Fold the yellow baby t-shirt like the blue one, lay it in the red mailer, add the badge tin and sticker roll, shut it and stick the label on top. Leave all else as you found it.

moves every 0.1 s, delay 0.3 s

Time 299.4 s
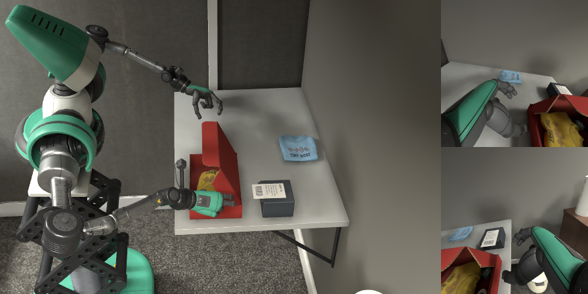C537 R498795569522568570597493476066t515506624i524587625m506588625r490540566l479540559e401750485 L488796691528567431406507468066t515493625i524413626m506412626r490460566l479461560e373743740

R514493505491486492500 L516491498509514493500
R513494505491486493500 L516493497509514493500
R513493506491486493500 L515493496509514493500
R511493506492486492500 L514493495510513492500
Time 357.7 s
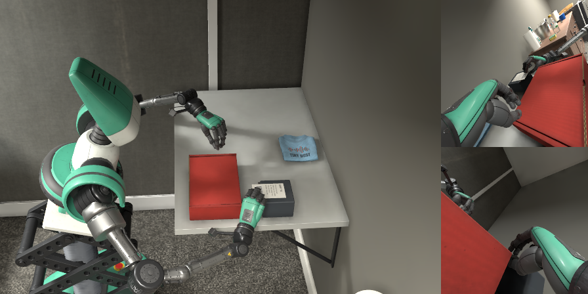C537 R530823602537522590509403521007t515535624i524558625m506557625r490540566l478539560e444824510 L495812660530591470434542562006t515464624i523443626m506443625r491460566l479461560e405818733

Rt499504500m500499500
Rt500502499i500498499m500498499
Rt501508497i499496498m499495497r500500498l501501499
Rt502514495i498493497m499492496r500500497l501501497
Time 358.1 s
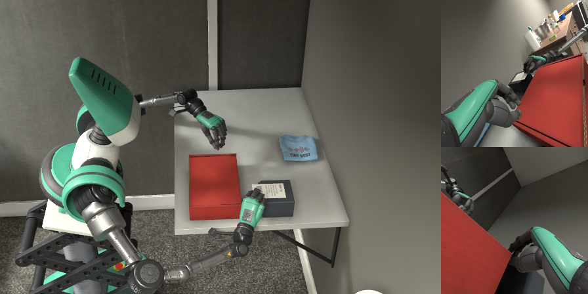C537 R530823602537522590508403521000t515539625i524553626m507553626r490540566l478539560e444824510 L495812660530591470434542562006t515464624i523443626m506443625r491460566l479461560e405818733

Rt502516493i497491496m499491495r500500497
Rt502516494m499490495r500500497l501500497
R499498500t502515494r500500497
R499495499r500500497l501501498
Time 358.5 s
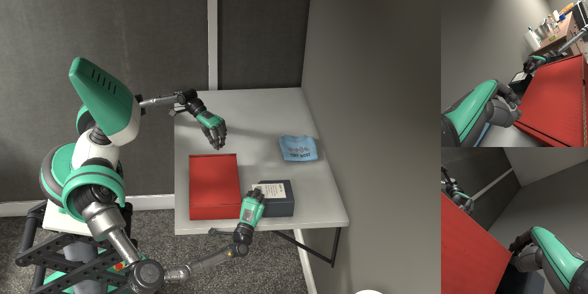C537 R530823602537522590508403521000t515541624i524552625m506553626r490540564l479540557e444824510 L495812660530591470434542562006t515464624i523443626m506443625r491460566l479461560e405818733

R499494499i499492497r500500497l500500498
R499493499
R499492499500501500500r500501497l500500498
R498492499
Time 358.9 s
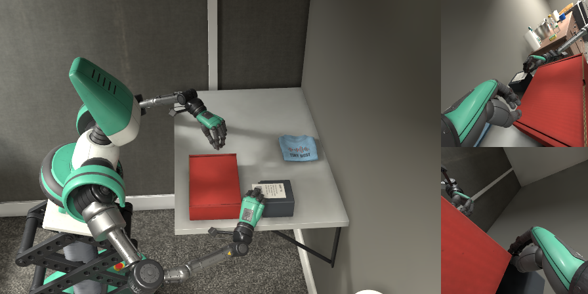C537 R530822602537523590509403521000t515541624i523551625m506552625r490540560l479540555e444824510 L495812660530591470434542562006t515464624i523443626m506443625r491460566l479461560e405818733

R498492499
R498492499r500501499l500501499
R499493500
R498494500
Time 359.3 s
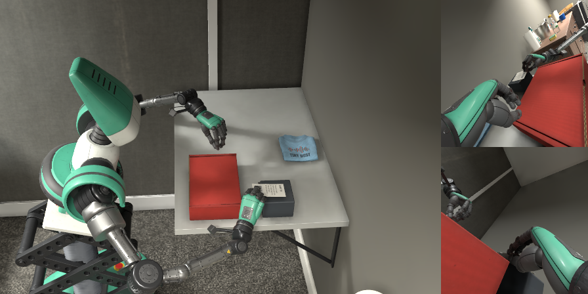C537 R530820602538523590509403521000t515541624i524551625m506552625r490541557l479540552e443823509 L495812660530591470434542562006t515464624i523443626m506443625r491460566l479461560e405818733

R498493500i497492497r499501499l500501499
R498493500
R498494500
R498495500
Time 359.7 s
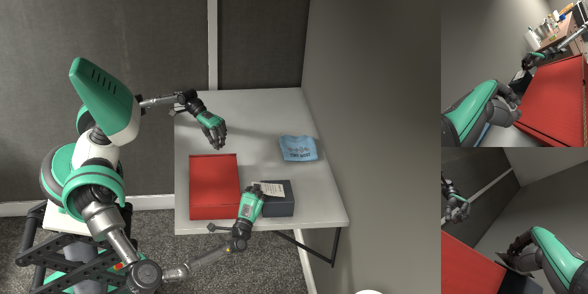C537 R529817602538523590509403521000t515541624i524551625m506552625r490542557l478541552e443822508 L495812660530591470434542562006t515464624i523443626m506443625r491460566l479461560e405818733

R497494499
R497494499
R497494500
R498494500
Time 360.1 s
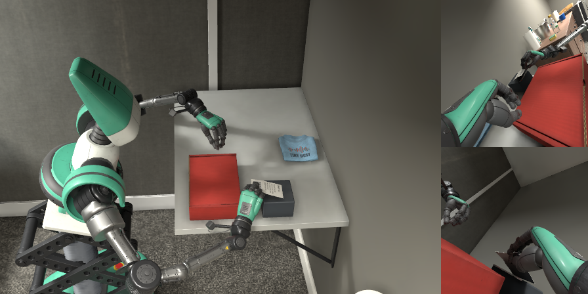C537 R528815602538523590509403521000t515541624i523551625m506552625r490542556l478542551e443821507 L495812660530591470434542562006t515464624i523443626m506443625r491460566l479461560e405818733

R498495500
hold
hold
R500499500
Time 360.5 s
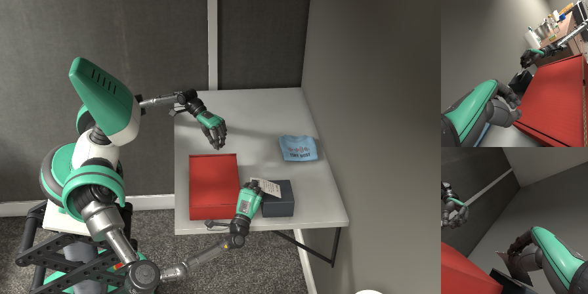C537 R527813602538523590509403521000t515541624i523551625m506552625r490542556l478542551e442820506 L495812660530591470434542562006t515464624i523443626m506443625r491460566l479461560e405818733

R499495500
R498490501
R496485502
R494481503
R490483505
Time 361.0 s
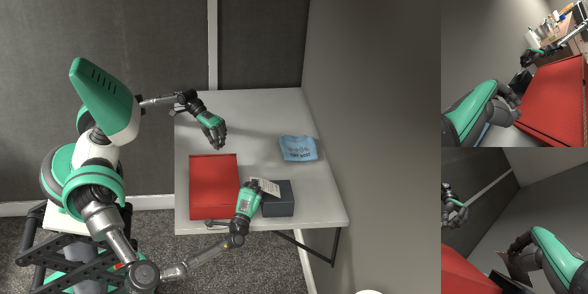C537 R527812602538523590509403521000t515541624i523551625m506552625r490542556l478542551e442820506 L495812660530591470434542562006t515464624i523443626m506443625r491460566l479461560e405818733

R486486508
R481490511
R477491513
R473493515500501500500
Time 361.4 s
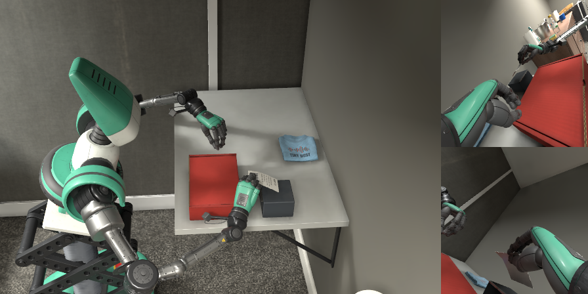C537 R525805603538523590509403521000t515541624i523551625m506552625r490542556l478542551e441818504 L495812660530591470434542562006t515464624i523443626m506443625r491460566l479461560e405818733

R472495516
R473497516
R474498515
R475499515
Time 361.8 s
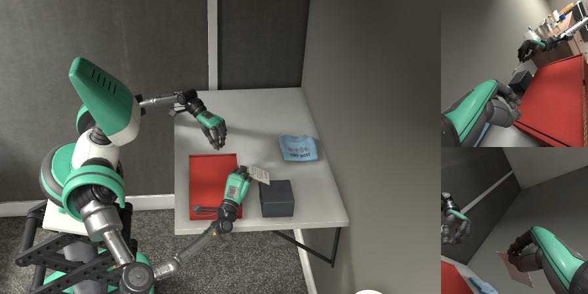C537 R516802608538523590509403521000t515541624i523551625m506552625r490542556l478542551e438819502 L495812660530591470434542562006t515464624i523443626m506443625r491460566l479461560e405818733

R475500515
R475501515
R476502515
R478503514
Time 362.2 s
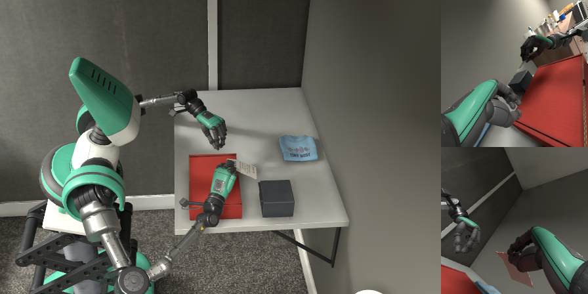C537 R505801615539523589509403521000t515541624i523551625m506552625r490542556l478542551e434823502 L495812660530591470434542562006t515464624i523443626m506443625r491460566l479461560e405818733

R481503512
R485503509
R490502506
R495501503
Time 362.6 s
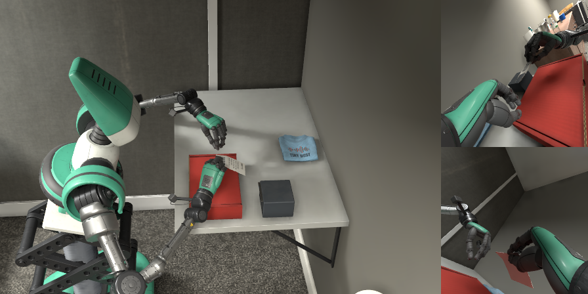C537 R495802621539523589509403521000t515541624i523551625m506552625r490542556l478542551e429830505 L495812660530591470434542562006t515464624i523443626m506443625r491460566l479461560e405818733

R498500501
hold
hold
hold
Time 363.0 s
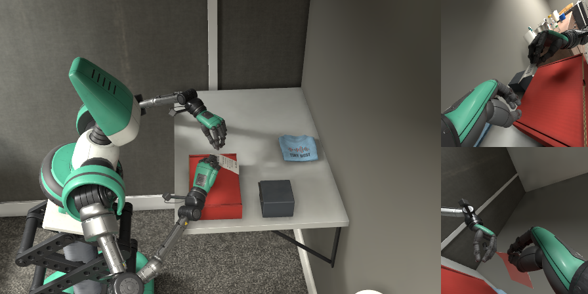C537 R491803623539523589509403521000t515541624i523551625m506552625r490542556l478542551e428832506 L495812660530591470434542562006t515464624i523443626m506443625r491460566l479461560e405818733

R498501500 L500500499
R496503500500500501500 L501500497501500500500
R495504500500499502500 L501499496502499501500
R496504499500499502500 L501499497
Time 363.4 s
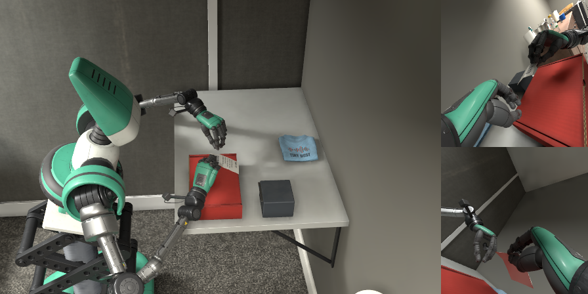C537 R491803623538523589509403521000t515541624i523551625m506552625r490542556l478542551e428832506 L495812660530591470434542562006t515464624i523443626m506443625r491460566l479461560e405818733

R496504499500499502500 L501499497501499501500
R496504499 L501500497501500501500
R496504500500499502500i498491496m500492496r500501500 L502499497501500501500
R496504500 L502499496501500501500
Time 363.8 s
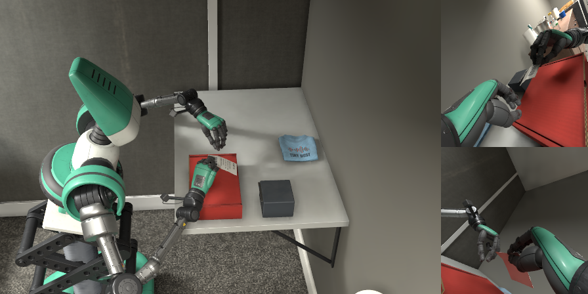C537 R489805623537524590512403521000t515541624i523551625m506552625r490542556l478542551e427832505 L496812659530592473433540563006t515464624i523443626m506443625r491460566l479461560e407818733

R496504500500499502500 L502500496501499502500
R496504499500499502500 L502500496
R495504499500499502500 L502500496502499501500
R495504500500499502500 L501500496502500501500
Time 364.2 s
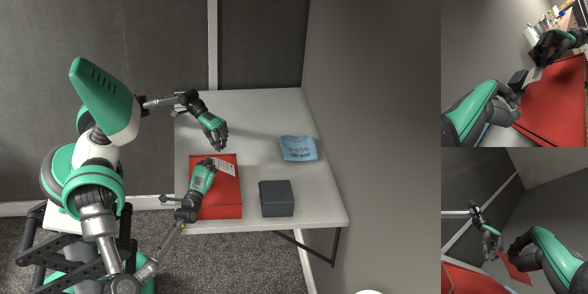C537 R488807623536525590513403521000t515541624i524551625m507552625r490543556l478542551e426832504 L496812658528592474433538563006t515464624i523443626m506443625r491460566l479461560e409818732

R496504500500499503500 L501500495502500502500
R497505500500499503500 L502500495
R497505499500499502500 L502500495501499501500
R497504499500499502500 L502500495502499501500
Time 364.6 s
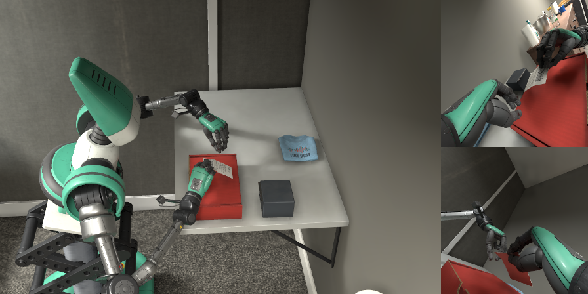C537 R486809623534526591516404521000t515541624i524551625m507552625r490543556l478542551e424832504 L497813656526593476431536563006t515464624i523443626m506443625r491460566l479461560e413818731

R497504499500499503500 L502499494502499502500
R498504500500500503500 L502500494502499502500
R498504500500500503500 L502500494502499502500
R498504500500499503500 L502500494502499502500
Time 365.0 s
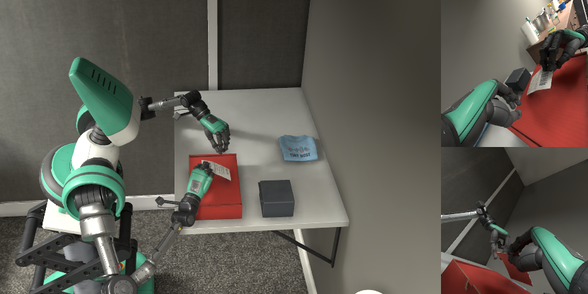C537 R485811623531527591520404522000t515541624i524551625m507552625r490543556l478542551e423831503 L498813654524595479429532563006t515464624i523443626m506443625r491460566l479461560e417818729

R498504500500499504500 L502501494
R499504500500500504500 L502501494501499502500
R499503500500500504500 L502501494502499502500
R499503500500500504500 L502501494502499502500
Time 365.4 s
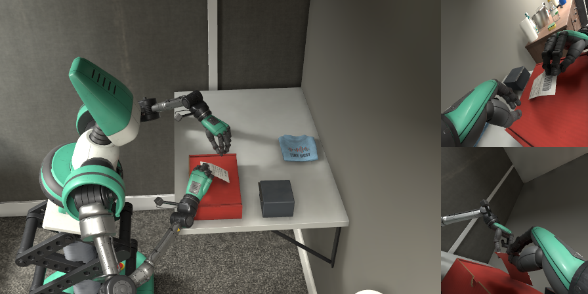C537 R484813623529528591523405522000t515541624i524551625m507552625r490543556l478542551e423832502 L499813652522596481428529563006t515464624i523443626m506443625r491460566l479461560e420818727

R499503499500500504500 L502502494502499502500
R499502500499500503500 L502502495
R499502500499500503500 L501501495502499501500
R499502500500500503500 L501502494502499502500
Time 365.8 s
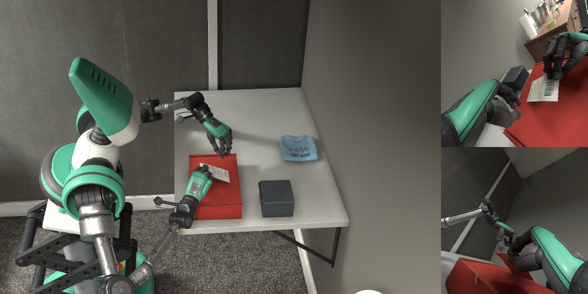C537 R484814623527530591530407522000t515541624i524551625m507552625r490543556l478542551e421832502 L500814649519597484426525562006t515464624i523443626m506443625r491460566l479461560e425818725

R499503500500500504500 L502502494
R499502500500500504500 L502502494501499502500
R499502500500500503500 L501502494
R499502500500500503500 L501502495502499501500
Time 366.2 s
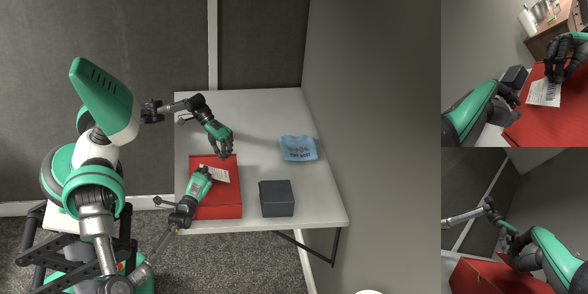C537 R483816623526532591534409522000t515541624i524551625m507552625r490543556l478542551e421832502 L501815647517598486425522562006t515464624i523443626m506443625r491460566l479461560e428818723

R500502500500500503500 L501502495502499501500
R500501500500500503500 L502502494502499502500
R500501500500500503500 L502502495
R500501500
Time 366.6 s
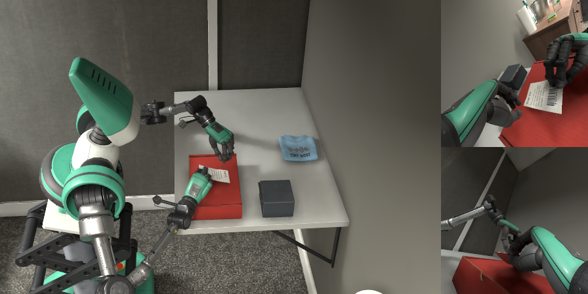C537 R483817623525533591538410523000t515541624i524551625m507552625r490543556l478542551e420832502 L501816645516598488424519561006t515464624i523443626m506443625r491460566l479461560e430818721

hold
hold
L500500499
L500500497
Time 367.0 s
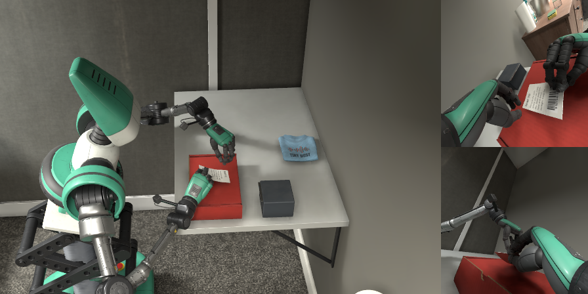C537 R483817623523534591541411523000t515541624i524551625m507552625r490543556l478542551e420832502 L502817644514598490423517561006t515464624i523443626m506443625r491460566l479461560e432818720

L500500495500500501500
L499500494501500501500
Rt503515494m498491495 L500501493501500501500
L500502494
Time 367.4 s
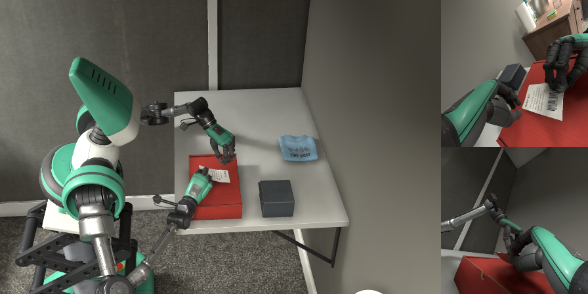C537 R483817623523534591541411523000t515541624i524551625m507552625r490543556l478542551e420832502 L502817643514599489423517561006t515464624i523443626m506443625r491460566l479461560e433818719

L500502494500500501500
L500501494501500501500
L500501494
L500502495501500501500
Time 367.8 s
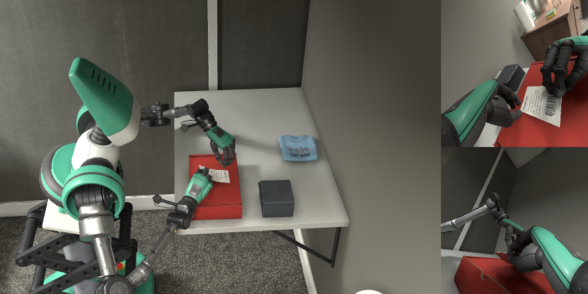C537 R483817623523534591541411523000t515541624i524551625m506552625r490543556l478542551e420832502 L502817641513599490423516561006t515464624i523443626m506443625r491460566l479461560e434818718

L500503494
L500502494
L500502494500500501500
L500502495
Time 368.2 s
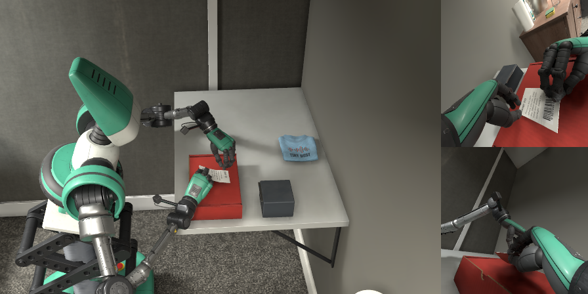C537 R483817623523534591541411523000t515541624i524551625m506552625r490543556l478542551e420832502 L502818638511599492422514562006t515464624i523443626m506443625r491460566l479461560e436819715

L500503495
L500503495
L500503495501501500500
L500503495
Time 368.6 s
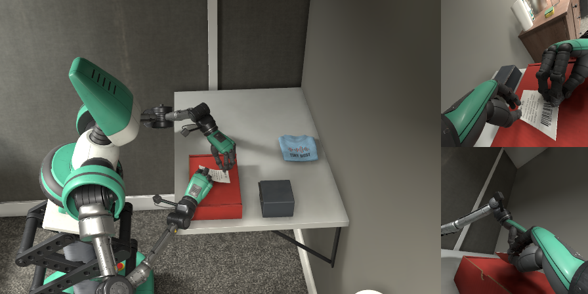C537 R483817623523534591541411523000t515541624i524551625m506552625r490543556l478542551e420832502 L502819636510599492422513562006t515464624i523443626m506443625r491460566l479461560e437819714

L501503496500500500500
L501504496
L500504496
L500504497
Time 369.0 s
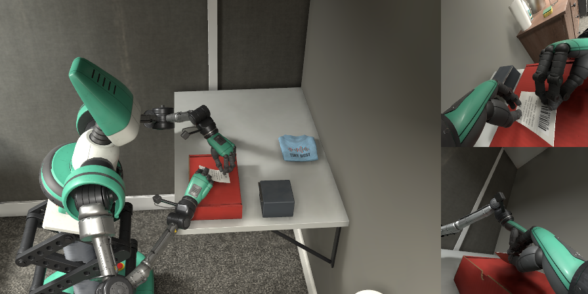C537 R483817623523534591541411523000t515541624i524551625m506552625r490543556l478542551e420832502 L502821634510599492423512562006t515464624i523443626m506443625r491460566l479461560e438819713

L500504499
L500504500
L499503500
L499503500
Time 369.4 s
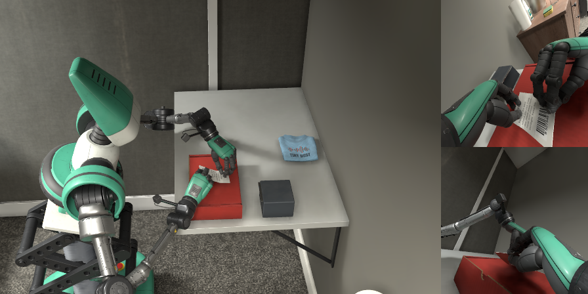C537 R483817623523534591541411523000t515541624i524551625m506552625r490543556l478542551e420832502 L502823633510599492423513562006t515464624i523443626m506443625r491460566l479461560e438820712

L500504500
L500500500
hold
hold
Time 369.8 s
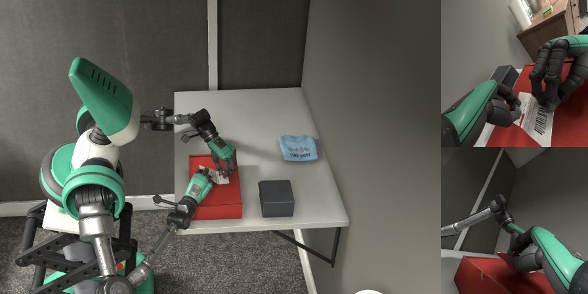C537 R483817623523534591540411523000t515541624i524551625m506551625r490543556l478542551e420832502 L502823633510599492423513562006t515463624i523443626m506443625r491460566l479461560e438821712

hold
hold
hold
Rt502512495i498493497m500494496 Lt500500501
Rt501505499i499497499m500497499
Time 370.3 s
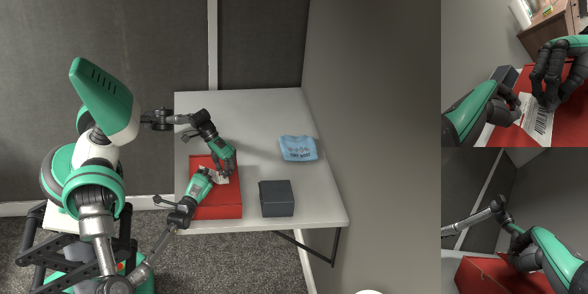C537 R483817623523534591540411523000t515541624i524551625m506551625r490543556l478542551e420832502 L502823633510599492423512562006t515464624i523443626m506443625r491460566l479461560e438821712

Rt500499500i500501500m500501500
Rt500499500
Rt500498500i500502500m500502500 Lt500501500
Rt500498500i500503500m500503500
Rt500495500i500506500m500506500r500499501l500500501
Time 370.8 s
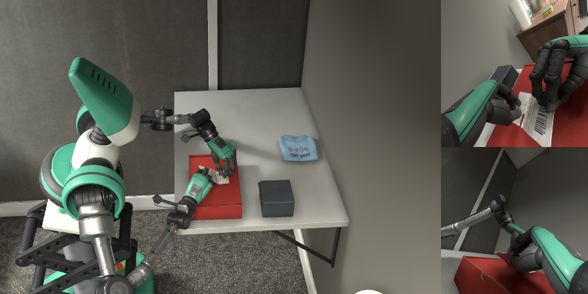C537 R483817623523534591540411523000t515540624i524552625m506552625r490543556l478542551e420832502 L502823633510599492423513562005t515463625i523443626m506443625r491460566l479461560e438821712

Rt500487500i500512500m500511500r500498503l500498504
Rt500486500r500499503l500499503 Lt499502500
Rt500488500r500499506l501498505
Rt500493500m500502500r500499505l501500503 Lt499502500
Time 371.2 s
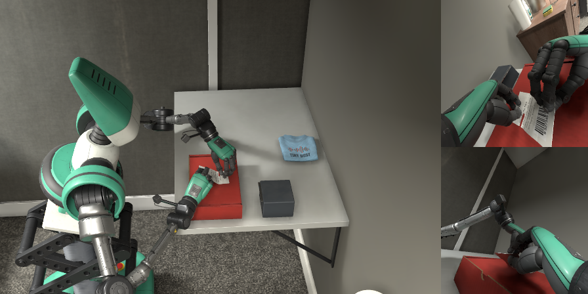C537 R483817623523534591540411523006t515536624i524557625m506557625r490542557l478542551e420832502 L502823633510599492423513562005t515463625i523443626m506443625r491460566l479461560e438821712

Rr500500504l500501503 Lt500502500
Rt500499500r500500502l500500502
Rt500501500r500500502
Rt500502500
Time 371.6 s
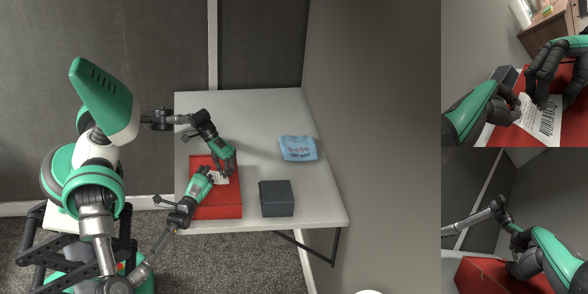C537 R483817623524534591541411523028t515522624i524565625m506565625r490541563l478540557e420832502 L502823633510599492423512562006t515464624i523443626m506443625r491460566l479461560e438821712

Rt501503500l501500501 Lt499501500
Rt501504500l501500501
hold
Rt501503500l500499501
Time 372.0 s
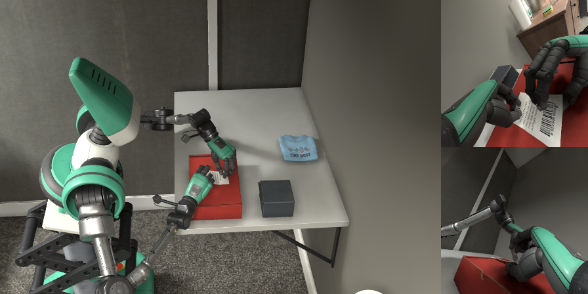C537 R483817623523534591540411523028t515522624i524565625m506565625r490541565l478540558e420832502 L502823633510599492423513562006t515464624i523443626m506443625r491460566l479461560e438821712

L500501500
Rt500502500 L501502500
hold
Rt500501501 L500503500
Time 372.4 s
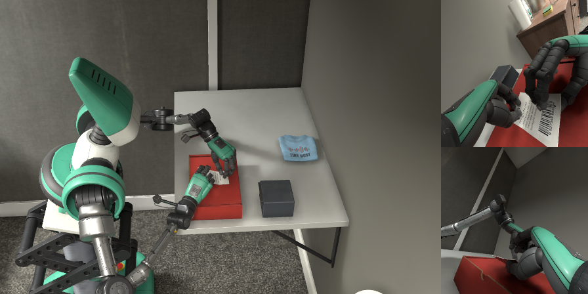C537 R483817623524534591540411523024t515526624i524565625m506565625r490541566l479539560e420832502 L502823633510599492423512562006t515464624i523443626m506443625r491460566l479461560e438821712

Lt499500501
hold
hold
Rt500499500 L501503500
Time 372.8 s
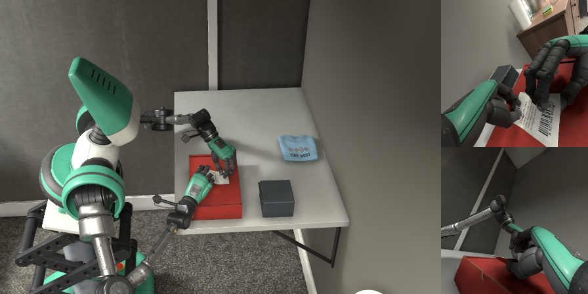C537 R483817623523534591540411523023t515528624i524565625m506565625r490541566l478539560e420832502 L502823633510599492423513562006t515464624i523443626m506443625r491460566l479461560e438821712

hold
Rt500499499
Lt500502500
hold
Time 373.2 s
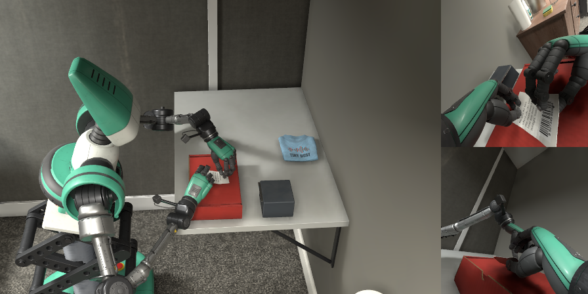C537 R483817623523534591540411523022t515528625i524565625m506565625r490541566l478539560e420832502 L502823633510599492423513562005t515463625i523443626m506443625r491460566l479461560e438821712

Rt501499500
R499500499
R497500498
R495500496t501500500
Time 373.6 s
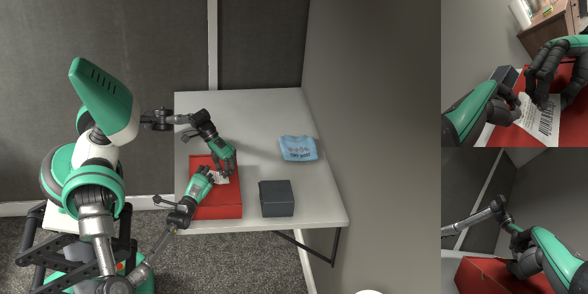C537 R483817623524534591540411523023t515527624i524565625m506565625r490541566l478539560e420832502 L502823633510599492423513562005t515463624i523443626m506443625r491460566l479461560e438821712

R493499494
R492498491t503501500 Lt498502500
R493498489 L500502500
R495499488 Lt497502501
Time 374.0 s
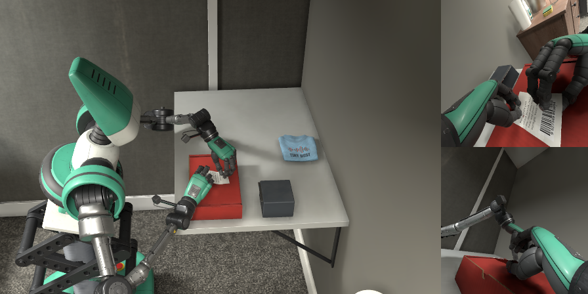C537 R482817622524534591540411523025t513526624i524565625m506565625r490541566l478539560e419832501 L502823633510599492423513562006t516464624i523443626m506443625r491460566l479461560e438821712

R498499486t500502500
R500498485 L501503500
R501498484 Lt498503501
R502497484
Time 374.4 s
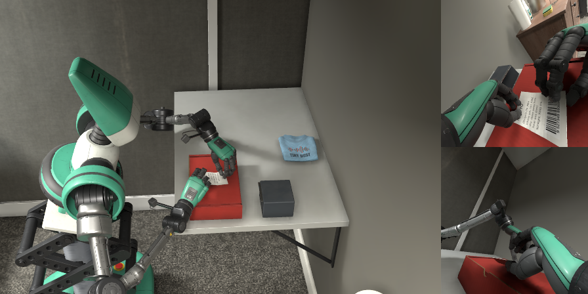C537 R479817618524534591540411523024t516526624i524565625m506565625r490541566l478539560e416828498 L502823632510599492423513562005t515463624i523443626m506443625r491460566l479461560e438821712

R503497484499500499500 L500503501t498503500
R503497485497500498500
R504496486496499497500
R505495487496499497500 Lt498504501
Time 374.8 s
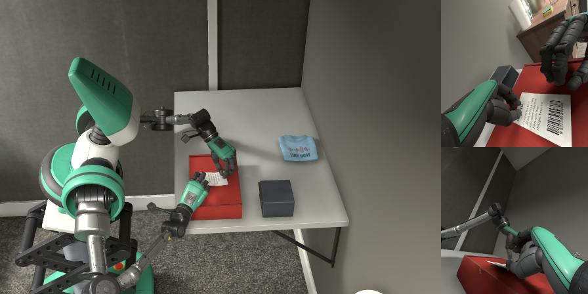C537 R480816611523534591540411523022t516528624i524565625m506565625r490541566l478539560e413818492 L502823632510599492423513562005t515463625i523443626m506443625r491460566l479461560e438821712

R506494487496499496500
R506494488496499496500
R507493488496499496500
R508493489497499497500
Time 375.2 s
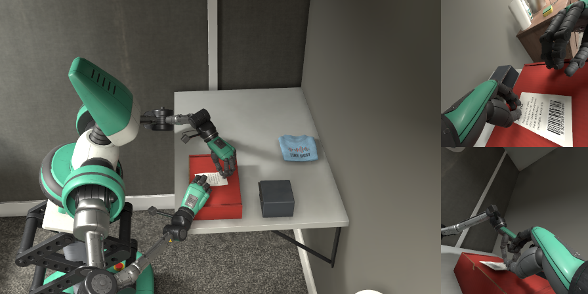C537 R481814605524537590537411527022t516528624i524565625m506565625r490541566l478539560e413810489 L502823632510599492423513562005t515463624i523443626m506443625r491460566l479461560e438821712

R508494490497499497500 L501503500t497505501
R507495493498499497500
R505496495498499498500
R504498497
